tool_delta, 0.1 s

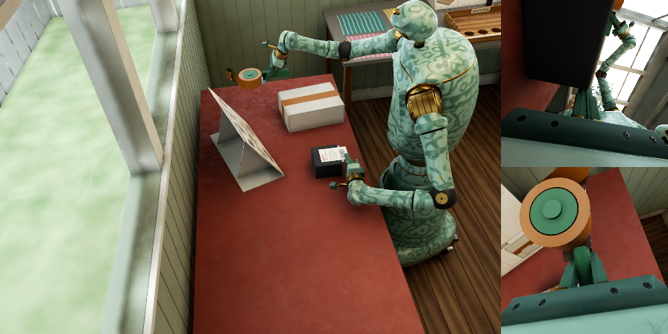R -48 1174 1819, -54 84 0, 0 0 100, 22. L 259 1278 1326, -7 -1 100, 0 -100 -1, 0. Base. Camera 1353, -8 70 71, 99 11 0

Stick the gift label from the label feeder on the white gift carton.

R501500498500501500490 L498502500500500500500 B500500500
